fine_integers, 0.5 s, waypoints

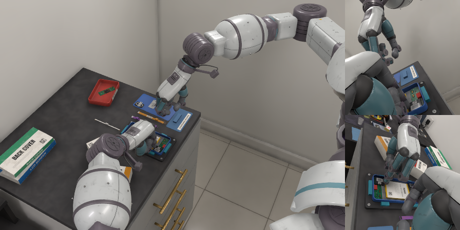R 637 -152 975, 0 0 -100, 50 87 0, 5, tips 25 40 133, 27 76 135, 9 54 93. L 642 -19 929, -9 -38 -92, -4 92 -38, 0, tips 30 -55 100, 26 -60 154, 8 -54 93. Base. Camera 218 628 1911, 32 -60 -73, -88 -47 0
63680,-15242,97534,8144,30290,8,463,2451,4033,13332,2663,7648,13514,894,5423,9256,64212,-1947,92931,291,-29909,5939,0,3015,-5454,9980,2572,-6012,15377,802,-5398,9334,0,0,0

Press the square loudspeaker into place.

63714,-15282,97524,8143,30289,6,448,2446,4051,13329,2668,7601,13480,888,5485,9208,63821,-2404,94653,278,-29902,5946,0,3017,-5512,9983,2538,-6014,15405,890,-5370,9336,-21,-19,-7
